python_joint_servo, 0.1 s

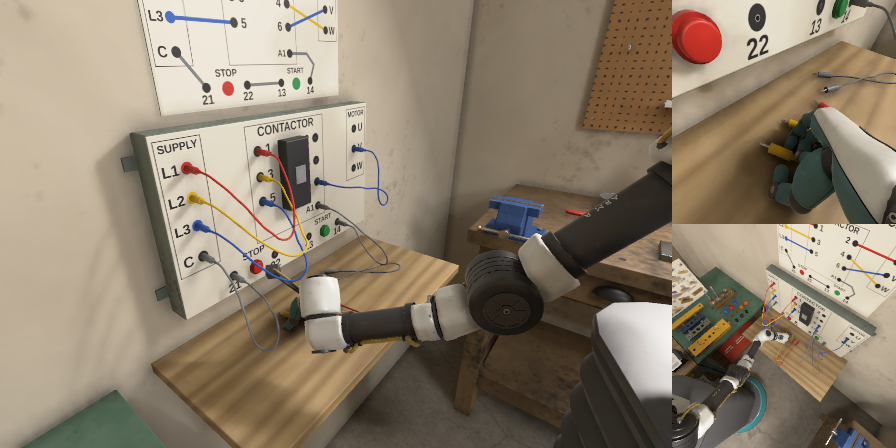R joints 36 0 34 -49 -53 126, 632 -334 -3, 50 -1 -86, -2 -100 0, 10, tips 17 29 106, 17 65 107, 6 44 74, -10 40 66, -22 39 59. Torso joints 448. Base. Camera 353 302 549, 23 -88 -41, -97 -24 -2
arm.servo_j([0.636, 0.006, 0.600, -0.861, -0.931, 2.200])
arm.gripper.move(0.010)
arm.move_thumb(0.017, 0.029, 0.106)
arm.move_index(0.017, 0.065, 0.107)
arm.move_middle(0.006, 0.044, 0.074)
arm.move_ring(-0.010, 0.040, 0.066)
arm.move_little(-0.022, 0.039, 0.059)
torso.move(0.448)
base.move(0.000, 0.000, 0.000)

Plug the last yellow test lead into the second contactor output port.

arm.servo_j([0.639, 0.006, 0.593, -0.863, -0.928, 2.203])
arm.gripper.move(0.005)
arm.move_thumb(0.017, 0.033, 0.106)
arm.move_index(0.017, 0.060, 0.107)
arm.move_little(-0.021, 0.039, 0.059)
